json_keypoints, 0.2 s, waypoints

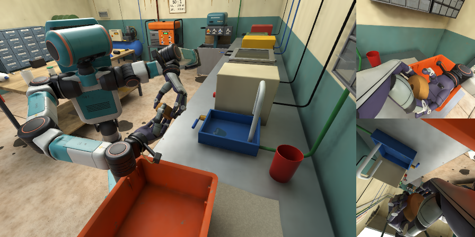R 477 256 284, -45 69 57, -52 31 -79, 87, tips 15 -3 122, 21 98 121, 4 99 123, -12 100 120, -28 97 101. L 473 254 295, 28 -65 -70, -85 -51 14, 62, tips 16 -8 123, 21 -85 123, 4 -86 123, -13 -80 119, -27 -81 107. Camera 958 120 596, -78 29 -56, 37 93 -4
{"right": {"points": [531.3, 173.7, 215.9, 505.4, 239.7, 326.4, 449.5, 273.0, 242.0], "thumb": [14.7, -3.0, 122.0], "index": [21.3, 98.3, 120.6], "middle": [4.0, 98.9, 123.2], "ring": [-12.4, 99.6, 119.7], "little": [-28.4, 97.4, 100.7]}, "left": {"points": [439.3, 332.4, 379.1, 438.1, 233.0, 300.3, 507.7, 275.3, 288.9], "thumb": [15.6, -8.4, 122.7], "index": [21.3, -84.9, 123.1], "middle": [4.0, -86.3, 123.0], "ring": [-12.6, -80.2, 119.2], "little": [-27.4, -81.1, 106.5]}}

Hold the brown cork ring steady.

{"right": {"points": [531.4, 173.7, 215.7, 504.0, 240.6, 323.9, 451.1, 272.1, 244.1], "thumb": [14.7, 2.0, 122.1], "index": [21.3, 97.3, 120.6], "middle": [4.0, 94.9, 123.2], "ring": [-12.4, 95.6, 119.7], "little": [-28.4, 96.4, 101.7]}, "left": {"points": [439.3, 332.5, 379.0, 444.4, 236.9, 299.2, 501.5, 271.6, 289.8], "thumb": [15.2, -31.4, 118.6], "index": [20.3, -71.5, 123.1], "middle": [3.8, -77.0, 122.1], "ring": [-12.4, -77.9, 119.1], "little": [-27.3, -81.1, 106.8]}}
